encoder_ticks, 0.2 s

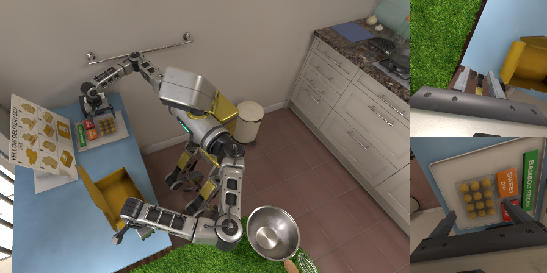R joints 99 91 -102 106 89 -87 -63, 345 -466 78, 0 0 -100, 98 -22 0, 107. L joints 101 49 -93 102 98 -94 54, 445 217 154, 0 0 -100, 2 -100 0, 38. Torso joints 349. Base. Camera 438 531 1057, -38 -46 -80, -80 61 3
3179,3089,885,3256,3062,1053,1336,107,3195,2608,991,3207,3165,983,2659,38,349,0,0,2048

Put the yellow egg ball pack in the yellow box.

3169,3086,879,3254,3057,1069,1338,107,3195,2608,991,3207,3165,983,2659,38,349,0,0,2048
